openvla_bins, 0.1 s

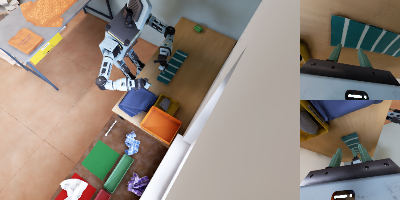R -14 -157 1697, 39 -9 92, -77 -58 27, 50. L 154 -301 1860, 21 37 90, 51 -83 23, 51. Base. Camera 1725, -3 -39 -92

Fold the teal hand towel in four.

128 128 128 128 128 128 115 128 128 128 128 128 128 117 129 118 128
